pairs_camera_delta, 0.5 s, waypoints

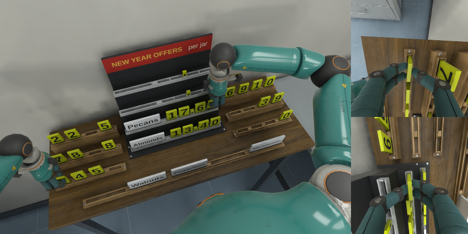R 139 -60 834, 4 46 89, 27 85 -45, 3, tips 0 -9 145, 12 10 147, -12 11 146. L -393 207 766, 4 55 83, -29 -79 54, 7, tips 0 12 146, 12 -12 147, -12 -13 146. Base. Camera 803, -4 -55 -83

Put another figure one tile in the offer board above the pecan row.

R: position x=-1 y=+4 z=+11 rotation rx=+5.5 ry=-1.7 rz=+0.8 grip=-3 thumb thumb_x=+0 thumb_y=+15 thumb_z=-7 index index_x=+0 index_y=-13 index_z=-6 middle middle_x=+0 middle_y=-11 middle_z=-4 | L: position x=+0 y=+1 z=+1 grip=-7 thumb thumb_x=+0 thumb_y=-14 thumb_z=-5 index index_x=+0 index_y=+10 index_z=-3 middle middle_x=+0 middle_y=+8 middle_z=-3 | base forward=+0 left=+0 turn_left=+0.0
